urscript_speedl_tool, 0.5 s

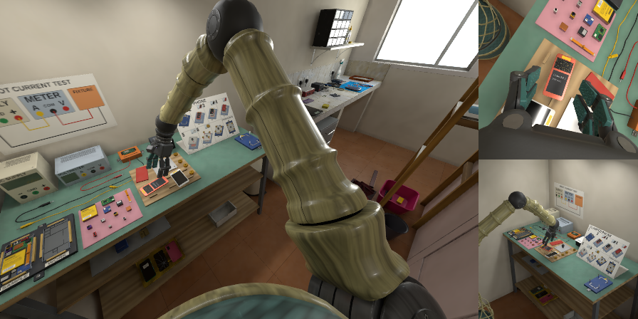R -384 529 587, -34 90 -28, -80 -12 59, 71. Base. Camera 636, 0 62 78, 100 0 0

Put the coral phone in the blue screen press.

speedl(in_tool([0.017, 0.034, 0.095, -0.03, 0.09, 0.13]), a=5)
rq_move(92)
set_base([0.000, 0.000, 0.000])
